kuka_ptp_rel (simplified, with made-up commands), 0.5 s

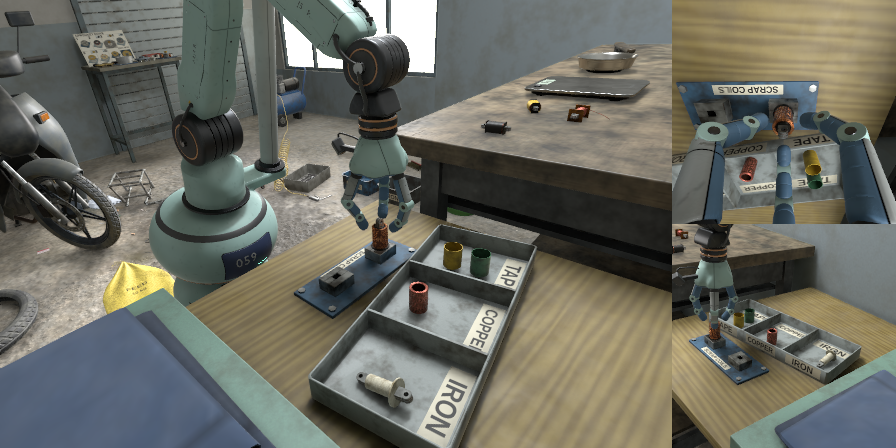R joints -6 10 107 -2 53 -52, 424 43 82, 0 0 -100, 51 86 0, 43, tips 0 -29 147, 26 14 147, -25 15 147. Torso joints 157. Base. Camera 805 -426 407, -64 61 -48, 72 69 -8

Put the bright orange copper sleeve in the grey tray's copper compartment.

PTP_REL {A1 0.06, A2 1.66, A3 1.79, A4 -0.07, A5 -3.48, A6 0.06}
GRIP(22.2)
SET_thumb({thumb_x 0.0, thumb_y 10.7, thumb_z 0.7})
SET_index({index_x -9.4, index_y -5.4, index_z 0.1})
SET_middle({middle_x 9.0, middle_y -6.0, middle_z -0.4})
